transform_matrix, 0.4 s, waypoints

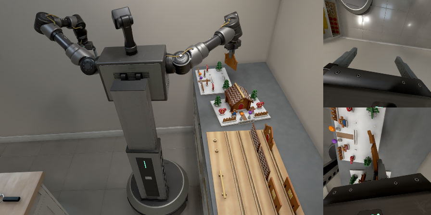R 534 -606 245, 0 0 -100, 49 -87 0, 7. L 440 453 333, 0 0 -100, 0 100 0, 110. Base. Camera -1049 -329 1189, 73 14 -67, 10 -99 -10
right matrix: 0.872 0.490 -0.002 0.534 0.490 -0.872 -0.001 -0.606 -0.002 0.000 -1.000 0.245; gripper: 0.007
left matrix: -1.000 0.000 0.001 0.440 0.000 1.000 0.000 0.453 -0.001 0.000 -1.000 0.333; gripper: 0.110
base: 0.000 0.000 0.000

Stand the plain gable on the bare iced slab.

right matrix: 0.985 0.170 -0.005 0.555 0.170 -0.985 -0.001 -0.579 -0.005 0.000 -1.000 0.164; gripper: 0.005
left matrix: -1.000 0.000 0.001 0.441 0.000 1.000 0.000 0.453 -0.001 0.000 -1.000 0.333
